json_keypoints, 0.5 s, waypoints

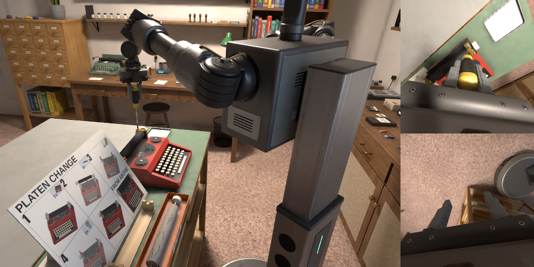R 468 -495 1021, 0 0 -100, -94 34 0, 68. L 672 183 1080, 0 1 -100, -18 -98 -1, 29. Base. Camera -406 723 1472, 68 -59 -44, -65 -76 2
{"right": {"points": [467.4, -495.4, 1140.9, 509.1, -510.2, 1021.0, 426.1, -479.7, 1020.9]}, "left": {"points": [672.2, 181.8, 1199.8, 667.8, 158.7, 1079.7, 676.6, 206.7, 1080.0]}, "base": [0.0, 0.0, 0.000]}

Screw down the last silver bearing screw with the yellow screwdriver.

{"right": {"points": [467.6, -495.3, 1141.0, 509.1, -510.0, 1021.0, 426.1, -479.6, 1021.1]}, "left": {"points": [671.4, 182.6, 1195.2, 663.9, 176.9, 1075.2, 679.8, 189.0, 1075.3]}}
